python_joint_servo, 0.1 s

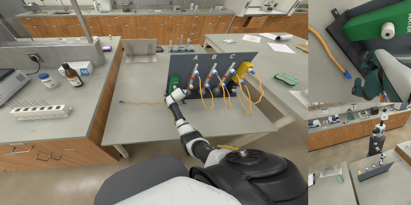R joints 24 13 67 -28 -62 13, 537 -460 56, -18 -51 -84, 95 -32 0, 14, tips 17 26 106, 17 68 107, 7 44 74, -10 40 66, -22 39 59. Torso joints 371. Base. Head -19 49. Camera 77 -30 708, 60 -22 -77, -33 -94 1
arm.servo_j([0.427, 0.226, 1.167, -0.492, -1.077, 0.223])
arm.gripper.move(0.014)
arm.move_thumb(0.017, 0.026, 0.106)
arm.move_index(0.017, 0.068, 0.107)
arm.move_middle(0.007, 0.044, 0.074)
arm.move_ring(-0.010, 0.040, 0.066)
arm.move_little(-0.022, 0.039, 0.059)
torso.move(0.371)
base.move(0.000, 0.000, 0.000)
head.move(-0.336, 0.849)

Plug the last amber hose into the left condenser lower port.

arm.servo_j([0.419, 0.231, 1.137, -0.497, -1.026, 0.214])
arm.move_thumb(0.017, 0.025, 0.106)
arm.move_little(-0.021, 0.039, 0.059)
head.move(-0.338, 0.849)
